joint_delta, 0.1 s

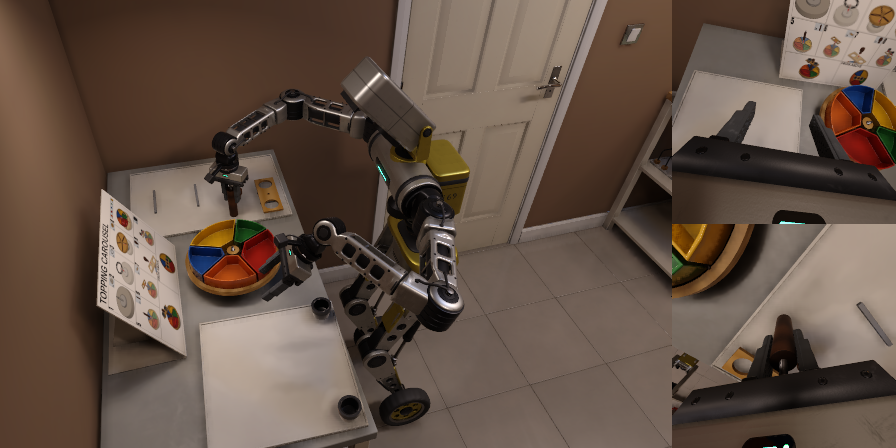R joints 94 41 -97 78 -86 87 -20, 529 -242 82, 0 0 -100, 85 -53 0, 27. L joints 99 72 -80 122 -112 72 49, 495 282 237, 72 -5 -69, -8 -100 0, 76. Torso joints 418. Base. Camera 579 1116 1188, -21 -71 -68, -97 26 3

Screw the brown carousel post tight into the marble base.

R519497510497510524472473 B500500500
